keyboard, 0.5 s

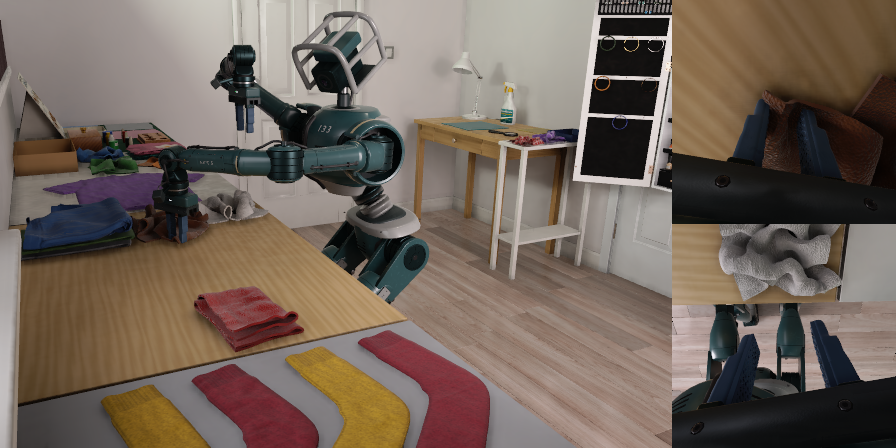R -270 281 1838, 0 100 0, -61 0 79, 46. L -411 521 1523, -3 100 1, -88 -3 47, 25. Base. Camera 1337, 0 30 95, 100 -1 0

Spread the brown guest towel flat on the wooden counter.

L> a5 w2 i1 j1 x9
